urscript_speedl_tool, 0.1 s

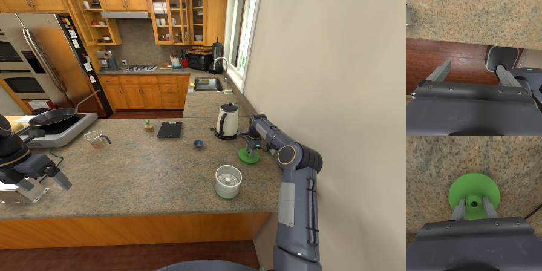R 279 580 595, 0 100 0, -15 0 99, 41. L -495 387 247, 0 100 0, 100 0 3, 110. Base. Head -2 37. Camera 1529, 0 60 80, 100 0 0

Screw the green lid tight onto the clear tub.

speedl(in_tool([0.008, -0.007, -0.073, 0.00, 0.00, -0.31]), a=5) # right
rq_move(186) # right
speedl(in_tool([0.000, 0.000, 0.000, 0.00, 0.00, 0.00]), a=5) # left
rq_move(0) # left
set_base([0.000, 0.000, 0.00])
set_head([0.00, 0.00])
